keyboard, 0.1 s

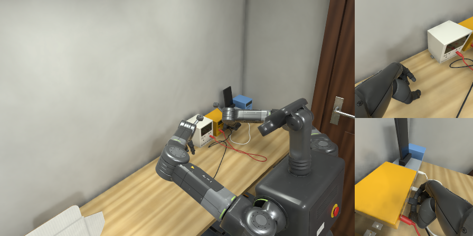R 211 983 1470, -30 91 29, 73 3 68, 3, tips 16 33 106, 18 59 108, 7 45 62, -10 43 56, -22 42 51. L -6 917 1197, 34 94 9, 66 -17 -73, 14, tips 15 -26 125, 15 -68 126, 6 -43 74, -10 -40 66, -21 -39 60. Base. Camera 1012, -4 52 86, 100 7 0

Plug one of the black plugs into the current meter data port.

R> a1 f1 w1 i1 x3 L> x1
